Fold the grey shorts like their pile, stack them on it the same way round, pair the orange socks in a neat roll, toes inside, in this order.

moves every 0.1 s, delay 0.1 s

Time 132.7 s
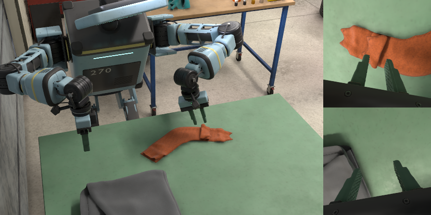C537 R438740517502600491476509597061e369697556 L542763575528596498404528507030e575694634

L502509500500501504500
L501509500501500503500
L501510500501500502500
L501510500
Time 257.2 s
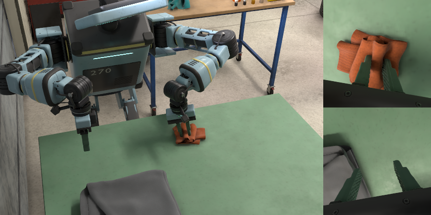C537 R438740517502600491476509597061e369697556 L527775570520598500402520499022e568698623

L503502501
L503502501500500499493
hold
L502502500501500500494
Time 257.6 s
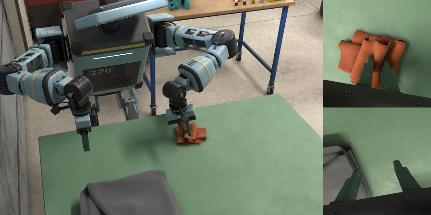C537 R438740517502600491476509597061e369697556 L528775570524597500403524499015e567698622

hold
hold
hold
L501502500500500499495
hold
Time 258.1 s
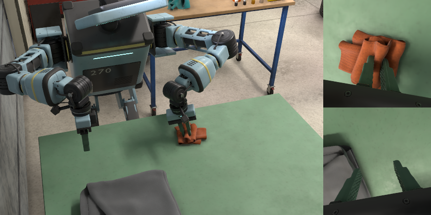C537 R438740517502600491476509597061e369697556 L528775570524597501403524499014e567698622

hold
hold
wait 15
L501497501500500503500
L501491501500500507500
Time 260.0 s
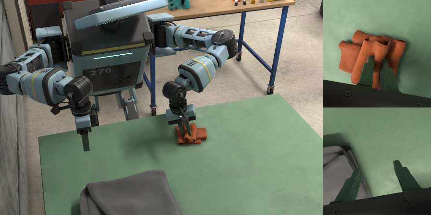C537 R438740517502600491476509597061e369697556 L528775570524597500403524499014e567698622

L501488500500500509500
L500488500500500509500
L499488500500500510500
L499488500500499511500
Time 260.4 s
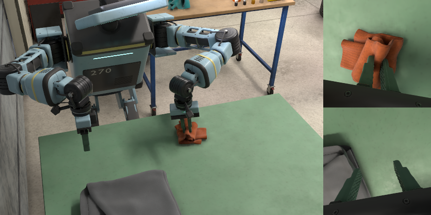C537 R438740517502600491476509597061e369697556 L529770570511599500401511499013e571697627

L499489500500500512500
L499489500500500513500e509500514
L499489500500500515500
L498488500500500516500
